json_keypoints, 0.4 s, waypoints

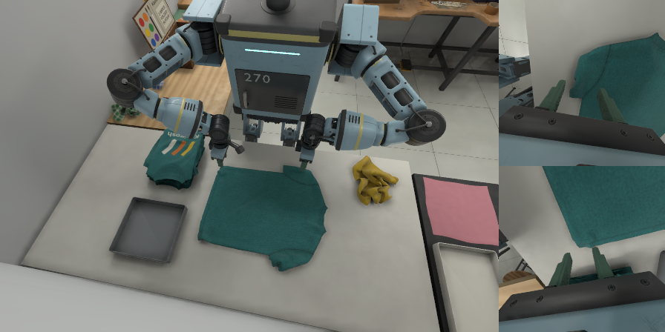R 287 -168 885, 1 -8 -100, 100 -6 2, 38. L 245 167 898, 1 -1 -100, 100 -5 1, 60. Base. Camera 801 77 1741, -50 -13 -86, -19 98 -3
{"right": {"points": [285.8, -159.0, 1005.1, 258.4, -166.6, 885.0, 316.4, -170.2, 886.0]}, "left": {"points": [244.2, 167.9, 1017.8, 285.1, 164.6, 898.2, 205.5, 168.7, 897.4]}, "base": [0.0, 0.0, 0.000]}

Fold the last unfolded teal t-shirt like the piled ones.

{"right": {"points": [282.6, -163.9, 997.6, 255.0, -175.1, 877.8, 313.1, -175.7, 878.6]}, "left": {"points": [233.0, 170.2, 1012.5, 271.7, 169.1, 892.2, 192.0, 168.4, 892.9]}, "base": [0.0, -0.2, 0.000]}
